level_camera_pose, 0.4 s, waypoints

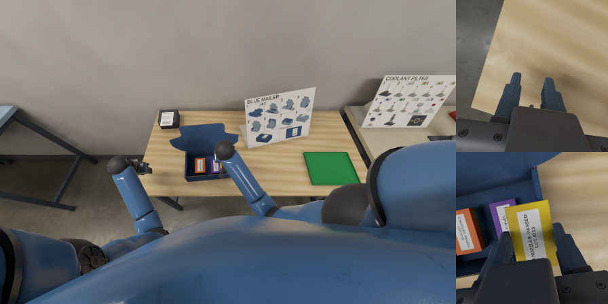R -14 701 356, -1 95 31, 100 -1 6, 56. L -431 749 309, -6 96 28, 98 0 20, 30. Base. Head -10 60. Camera 826, 0 87 50, 100 0 0
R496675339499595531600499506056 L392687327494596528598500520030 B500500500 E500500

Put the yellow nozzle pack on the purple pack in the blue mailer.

R482689342498595531600500508046 E501500
